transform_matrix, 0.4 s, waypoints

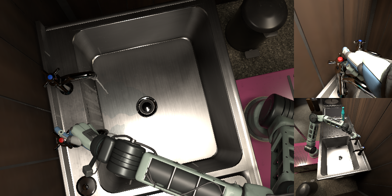R 981 -129 1049, 67 13 -73, 25 -97 6, 0, tips 45 84 65, 19 38 44, 4 37 44, -10 35 39, -25 36 39. Camera 763 -84 1959, -3 -13 -99, -98 21 0
matrix: 0.699 0.253 0.669 0.981 0.224 -0.966 0.131 -0.129 0.679 0.058 -0.731 1.049; gripper: 0.000; thumb: 0.045 0.084 0.065; index: 0.019 0.038 0.044; middle: 0.004 0.037 0.044; ring: -0.010 0.035 0.039; little: -0.025 0.036 0.039

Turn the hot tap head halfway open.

matrix: 0.701 0.257 0.665 0.969 0.218 -0.965 0.143 -0.130 0.679 0.045 -0.733 1.055; thumb: 0.046 0.084 0.065; index: 0.019 0.041 0.046; middle: 0.004 0.039 0.043; ring: -0.010 0.037 0.038; little: -0.025 0.037 0.039
